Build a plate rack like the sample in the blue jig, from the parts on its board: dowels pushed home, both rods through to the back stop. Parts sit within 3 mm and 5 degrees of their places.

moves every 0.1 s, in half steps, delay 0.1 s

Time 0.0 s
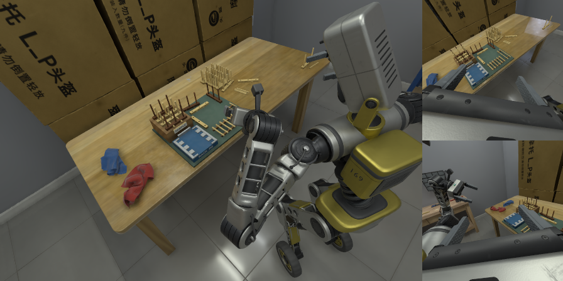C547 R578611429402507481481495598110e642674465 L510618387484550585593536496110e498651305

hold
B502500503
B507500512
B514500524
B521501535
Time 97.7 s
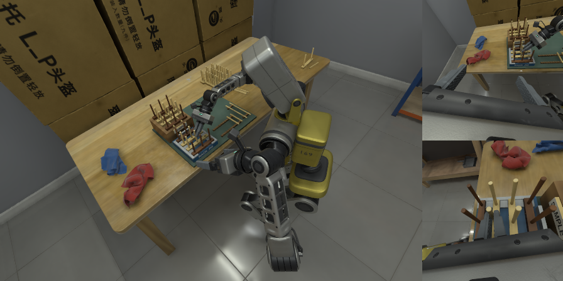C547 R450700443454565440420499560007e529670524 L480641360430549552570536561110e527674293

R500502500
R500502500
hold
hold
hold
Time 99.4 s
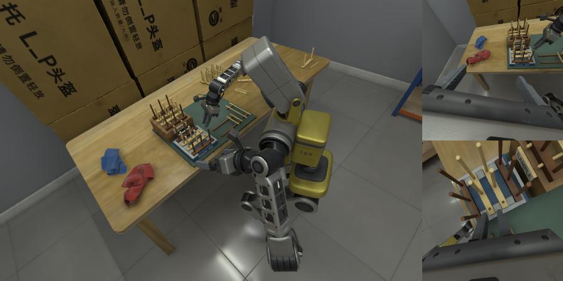C547 R464696459462591482457500590020e532650524 L480641360430550551570536561110e527674293

R525506526509528475500
R527508526509528475500
R527510526507528475500
R525512526506528475500
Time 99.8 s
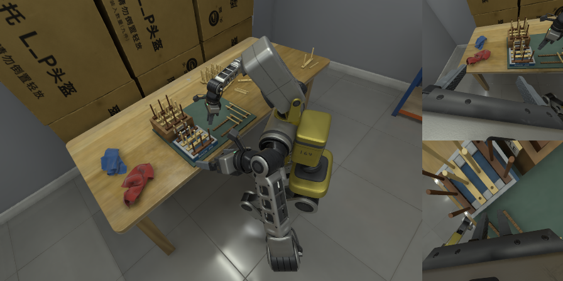C547 R470697464477597495477500597020e530646522 L480641360430550551571536561110e527674293

R525514526503528476500
R525516526501528476500
R527516528502528474500
R527516528500528473500
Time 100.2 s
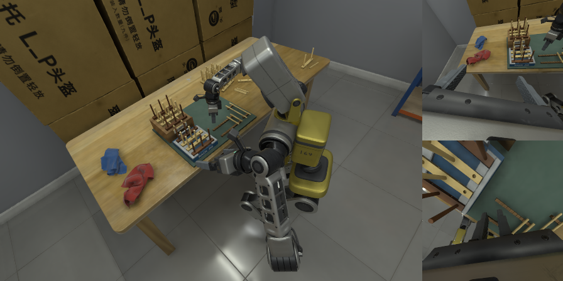C547 R476700470494600500498500600020e530646521 L480641360430550551571536561110e527674293

R527516526499528475500
R525516526497528475500
R525514524495528474500e507506508
R525516524495528476500
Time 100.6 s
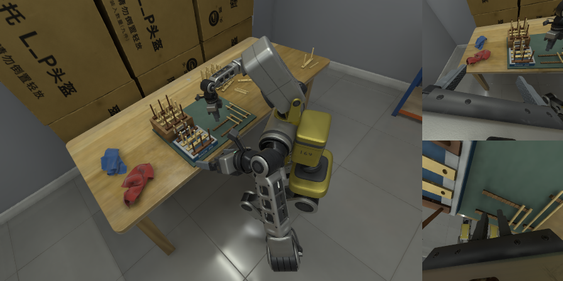C547 R481704476514599497519500598020e530648522 L480641360430550552571536561110e527674293

R525516524495528476500
R527516526493528476500
R525516526491528476500
R525514524489528477500
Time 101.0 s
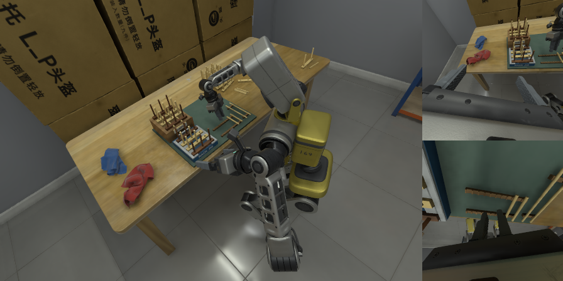C547 R487707481529595487540500592020e532651525 L480641360430550552571536561110e527674293

R525514524488528479500
R525514524488528479500
R525516524486528479500
R524516524484528480500
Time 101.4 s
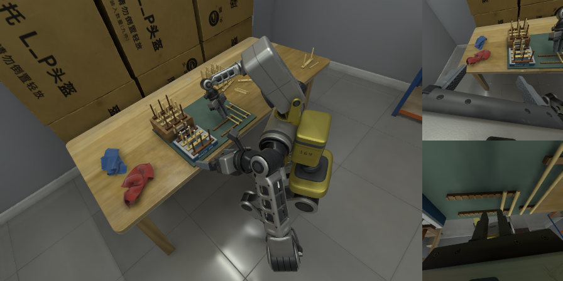C547 R493710487540587471559500581020e537656529 L480641360430549552571536561110e527674293

R524514524483528482500
R522512521485526482500
R514508513492516490500
R503504503497504497500
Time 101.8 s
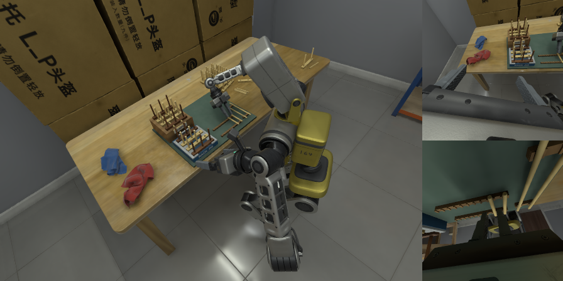C547 R498713491543577453574500568020e543661533 L480641360430549552571536561110e527674293

R500500500
hold
hold
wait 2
R503512495
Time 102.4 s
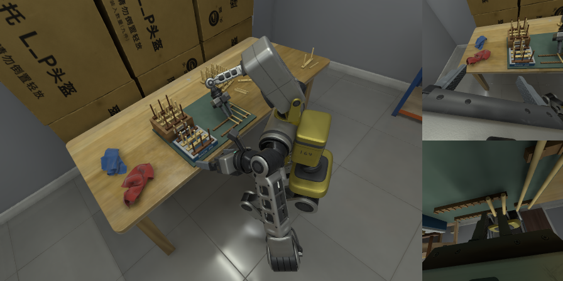C547 R498714491543577453574500568020e544661534 L480641360430550551570536561110e527674293

R506526491
R508534492
R508532492
R505518495
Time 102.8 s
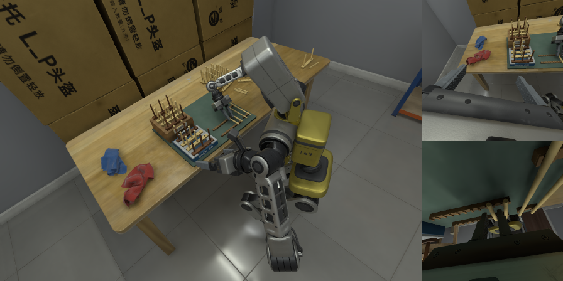C547 R499719490543577453574500568020e544663534 L480641360430550551571536561110e527674293

R502506498
hold
R500500500500500500480
hold
hold
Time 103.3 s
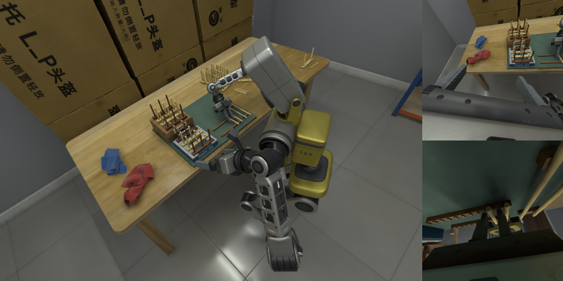C547 R500721489543577453574500568014e544664534 L480641360430550551571536561110e527674293

hold
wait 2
R494474501503496503500
R486448499508492508500
R477450493515486516500
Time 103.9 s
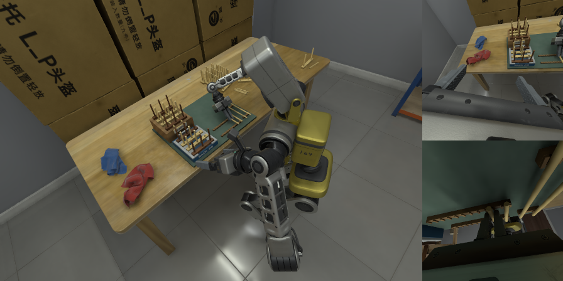C547 R499719490543577454573500568007e544663534 L480641361430550551571536561110e527674293

R474468488519482518500
R473478484520480521500
R473482482519480525500e483464484
R473482482517480526500
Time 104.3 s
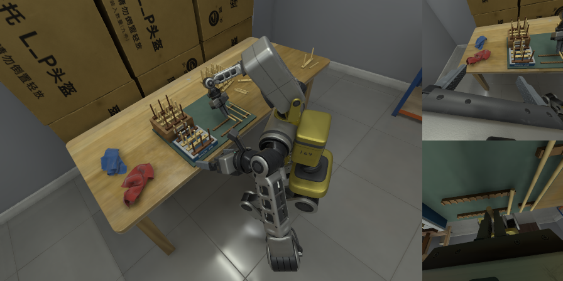C547 R494710487537588470564500577007e540656531 L480641360430550551570536561110e527674293

R473482484517482526500
R473480484517482526500
R473480482515480526500
R473482482515480526500
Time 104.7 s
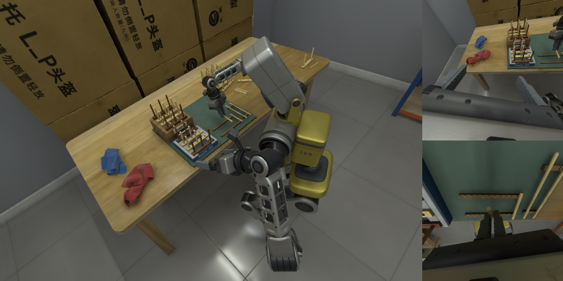C547 R488706484522597486552500585007e537650528 L480641360430550551570536561110e527674293

R471482481512480527500
R471480481512480529500
R473480484512480529500
R473482482510480529500
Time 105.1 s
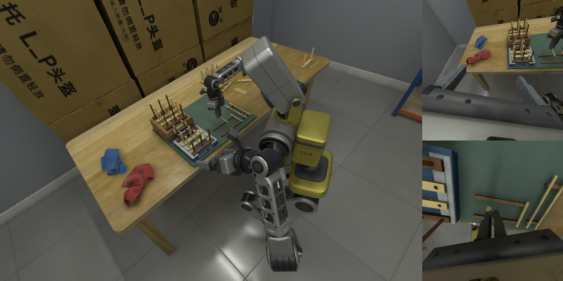C547 R482702480503600499538500592007e536645526 L480641360430550551571536561110e527674293

R471482481508480528500
R471480481506480528500
R473480482506480530500
R473484482506478530500
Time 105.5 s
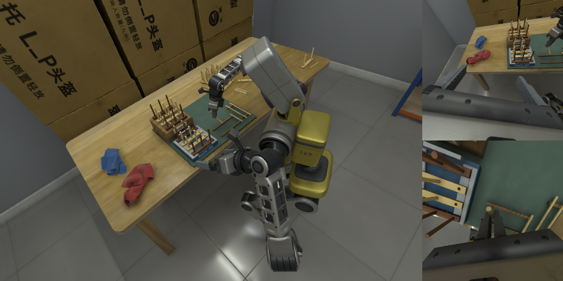C547 R476698476481598504524500597007e536643525 L480641360430550551571536561110e527674293

R471486481504476528500
R471486483502476527500
R471488483500474527500
R471490483499472524500
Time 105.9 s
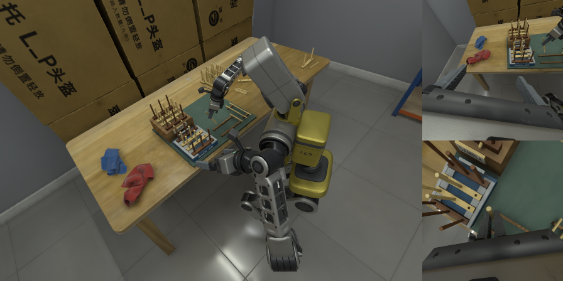C547 R469694472460592503506500600007e537642526 L480641360430550551571536561110e527674293

R473494482499472522500
R473496484497472522500e510512510
R473494484497472524500
R473494484495470521500
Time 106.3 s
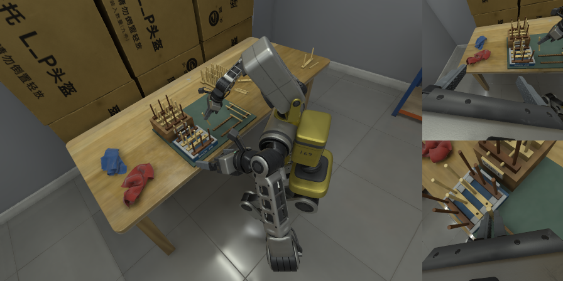C547 R463693468445583492485500599007e539645528 L480641360430550552571536561110e527674293

R473496484494470519500
R473498484493470521500
R473500484491472521500
R473508484492474517500
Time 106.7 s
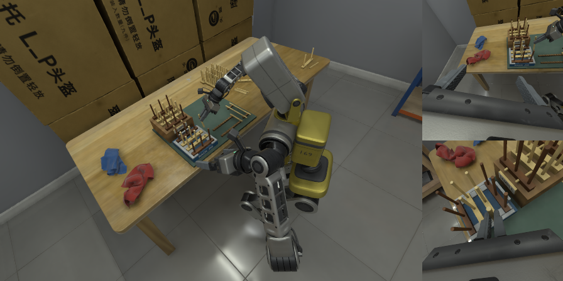C547 R457692464436573475463499593007e541651531 L480641360430550552571536561110e527674293

R477516485493478513500
R488514491496488507500
R497504497
hold
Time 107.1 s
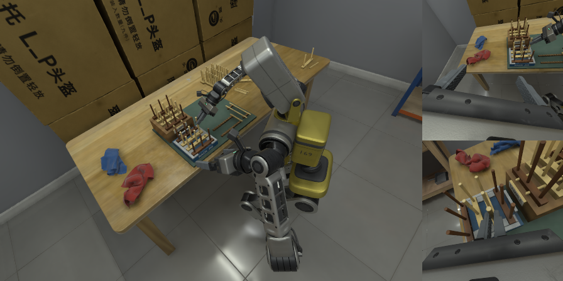C547 R453694462434565462450499586007e541657532 L480641360430550551571536561110e527674293

R500500500500500500500
R500500500
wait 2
R500506500
R500512500
R500514498
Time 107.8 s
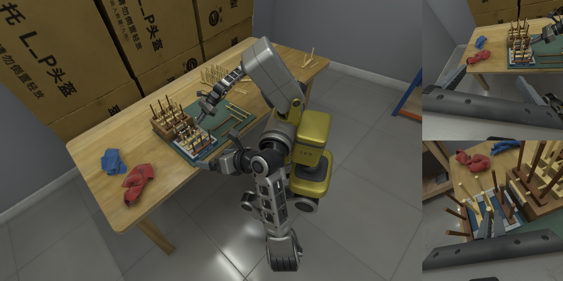C547 R453695462434565462450499586007e541657532 L480641360430550551571536561110e527674293

R500510498
R500510500
R500510500
hold
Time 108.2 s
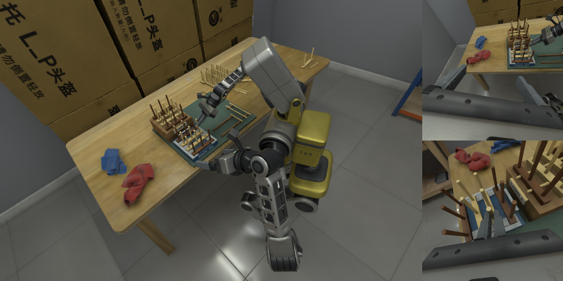C547 R453697461434565462450499586007e541658532 L480641360430550551571536561110e527674293

hold
hold
R500510500
R500518500
R500524500
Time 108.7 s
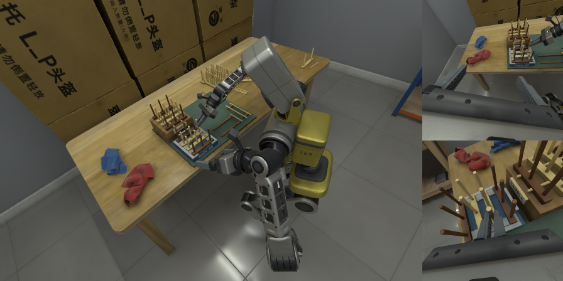C547 R453698461434565462450499586007e541659532 L480641360430549552571536561110e527674293

R498526500501500496500
hold
R498518500
hold
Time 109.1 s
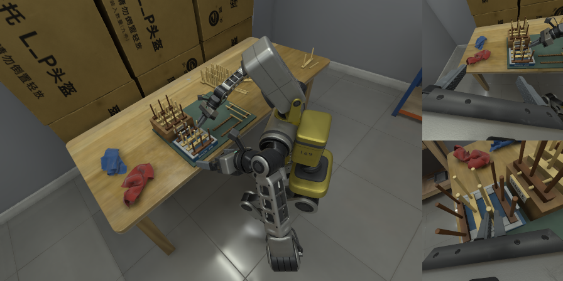C547 R453700461434565462449499586007e540660532 L480641360430549552570536561110e527674293

hold
R500510500500500500500e500496500
R500502500500500502513
R500502500
hold
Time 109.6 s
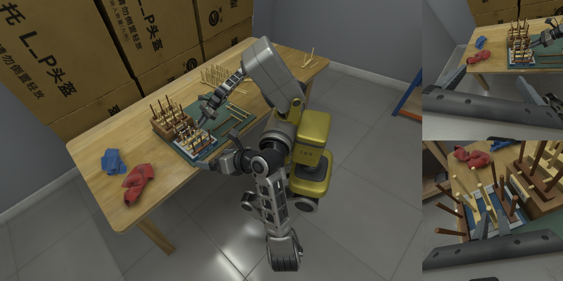C547 R453700461434564462449499586020e541659532 L480641360430549551570536561110e528674293

hold
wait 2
R514480511501504496500
R530466521504508491500
R536478524508516483500
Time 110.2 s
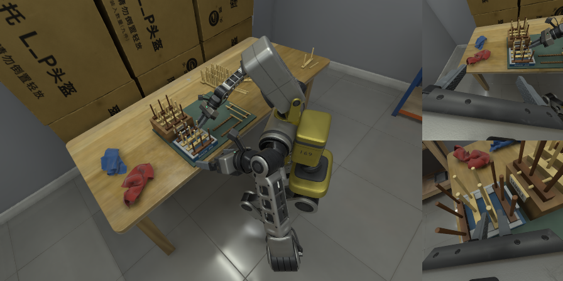C547 R454699462434565463450499587020e542658533 L480641360430550551571536561110e528674293

R532502523511520478500
R528512522511522476500
R528512522510524473500
R528512520510524473500
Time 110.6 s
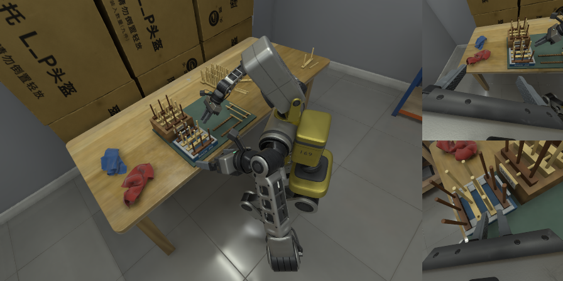C547 R461697467440577476463499593020e543653533 L480641360430550551571536561110e528674293

R528514520508524473500
R528514522506524473500
R528512522506524473500
R528512520504522472500
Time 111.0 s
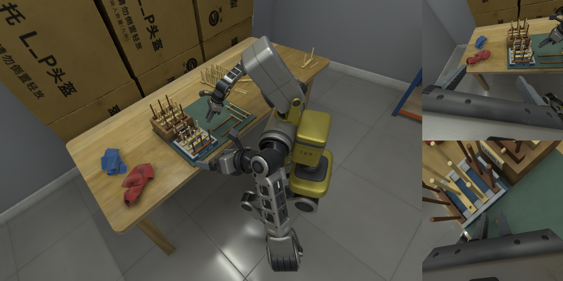C547 R467700472454588491480500598020e541648530 L480641360430550551570536561110e528674293

R528512520504522472500e492484490
R528512520502524474500e494486490
R528510520500524473500
R530512521500524473500
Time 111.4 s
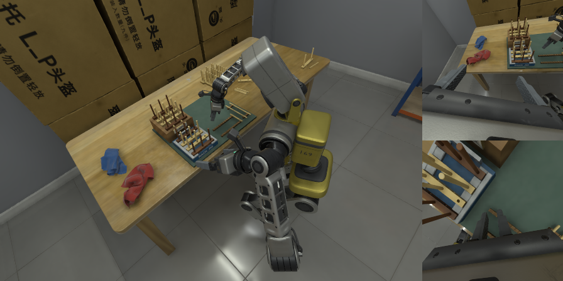C547 R473702477472596500498500600020e539645528 L480641360430550551571536561110e527674293

R528512520500522473500
R529512519498522473500
R531512519496524472500
R530512521494524472500
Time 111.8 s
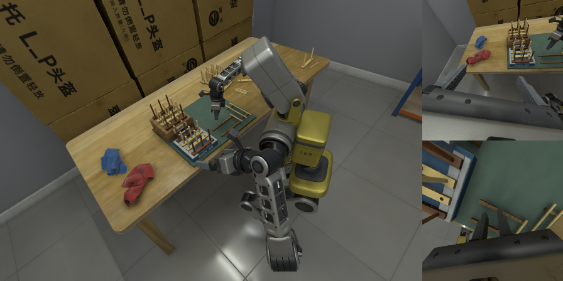C547 R480705481492600501515500599020e538646528 L480641360430550551571536561110e527674293

R528512520493524474500
R528512520493522474500
R529510519491522474500
R529510519489524475500
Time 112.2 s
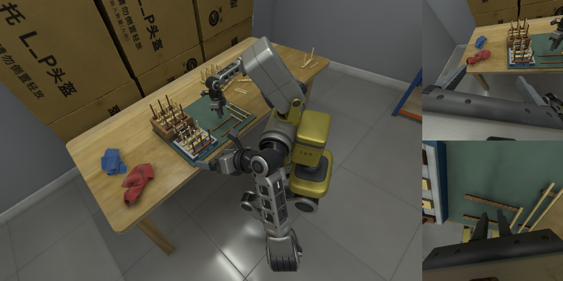C547 R486707485512599496533500595020e539648529 L480641360430550552571536561110e527674293

R528510520489524475500
R528510520489524475500
R529510519487524477500
R529512519486522479500
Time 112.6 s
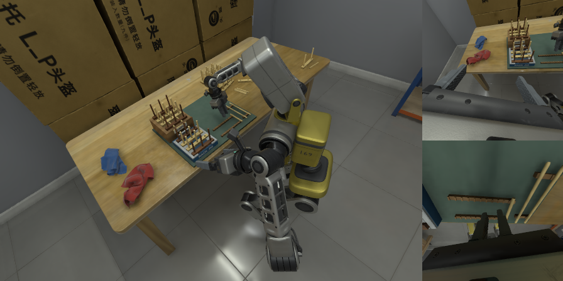C547 R492709489529594484549500587020e541651531 L480641360430550552571536561110e527674293

R527510518484522478500
R527510516484524478500
R527510518484524478500
R527510518484522480500
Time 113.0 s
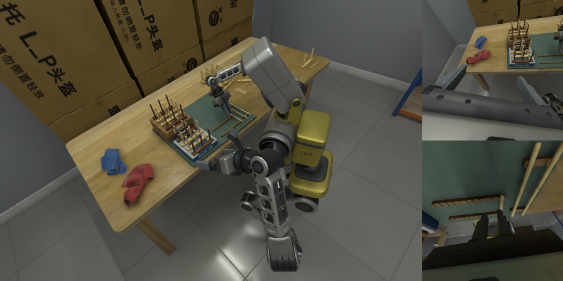C547 R499712493539586467564500577020e545656534 L480641360430550552571536561110e527674293

R523508515483520484500
R514504509490512490500
hold
hold
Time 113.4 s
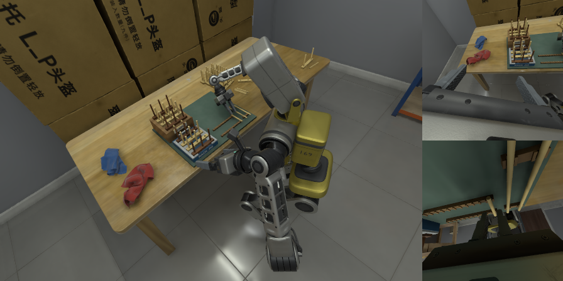C547 R503713497543577453574500567020e549660536 L480641361430550551571536561110e527674293

hold
hold
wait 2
R503514497
R506528491e498502500
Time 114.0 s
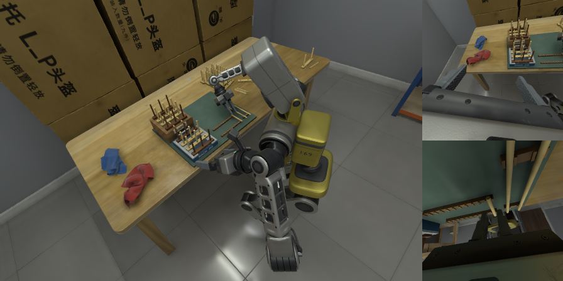C547 R503713496544577453574500567020e549660536 L480641360430550551571536561110e527674293

R510534490e500504500
R508530492e503512503
R505520495e503512503
Re500502500
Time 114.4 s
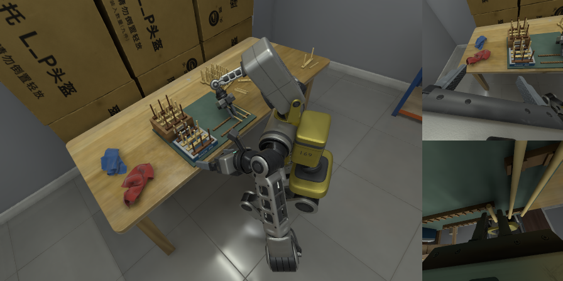C547 R505720495544576453574499568020e549662536 L480641360430550551570536561110e527674293

hold
hold
hold
R500500500500498500480
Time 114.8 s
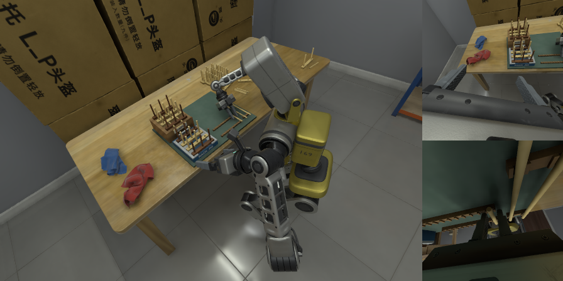C547 R505721494544577453574500568020e549662536 L480641360430550551571536561110e527674293

hold
R500500500500500500500
hold
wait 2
R492472498503496505500
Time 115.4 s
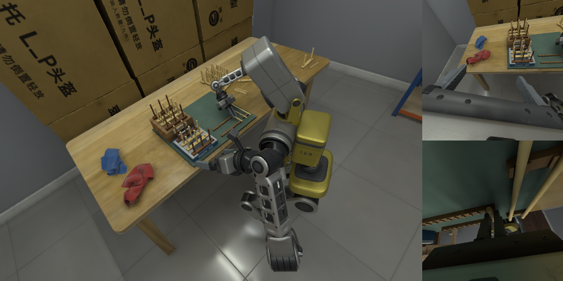C547 R505721494544577453573500568007e549662536 L480641360430550551571536561110e527674293

R484446497507492508500
R478450487514488513500
R474470478519484518500
R473478474520480523500
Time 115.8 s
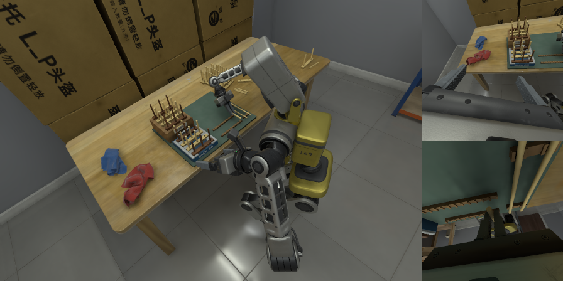C547 R502713493542581460570500572007e548657535 L480641360430549551570536561110e527674293

R473480474519480525500
R473482474519480527500
R471482473517480526500
R471482473517480526500
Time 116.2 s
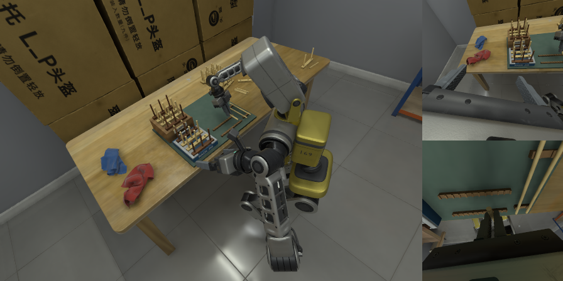C547 R496708488530593478558500581007e544651532 L480641360430550551570536561110e527674293

R473482474515480526500
R473482472514480528500
R471480471512480527500e489470483
R471480473512480527500
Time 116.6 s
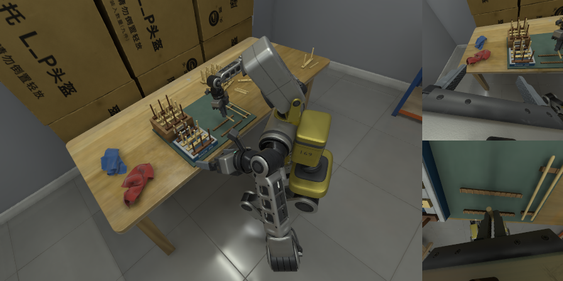C547 R490704482513599493545500589007e540646529 L480641360430550551570536561110e527674293

R471482473510480529500
R471482471510480529500
R473480472508480528500
R471480471508480530500
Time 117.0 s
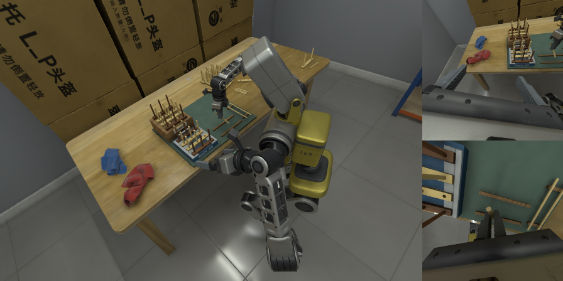C547 R484700476492600503531500595007e538641526 L480641360430550551570536561110e527674293

R471480473506480530500
R471482473504480529500
R473486474504478528500
R475488474502474527500
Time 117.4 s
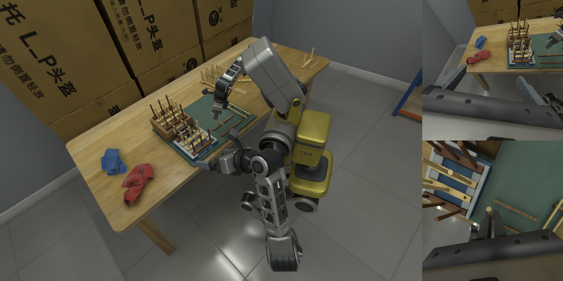C547 R477696470470595504516500599007e538639524 L480641360430550551571536561110e527674293

R475488474500474527500
R475490476501474525500
R474494478499472524500
R476496478497470522500
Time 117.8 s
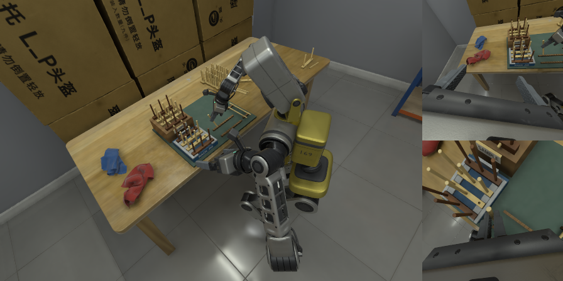C547 R472693464451587498496500600007e538640525 L480641360430550551571536561110e527674293

R478496479495470521500
R476496476495472521500e509518514
R476496478495472521500e510516512
R478496479494470519500
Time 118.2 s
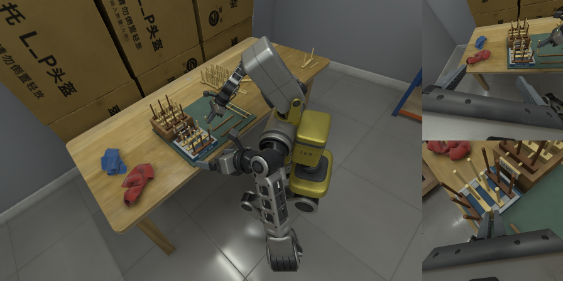C547 R467692459439578484475500597007e539644528 L480641360430550551571536561110e527674293

R478498479492470519500
R478508479492474519500
R482518480493478515500
R488514489496488507500
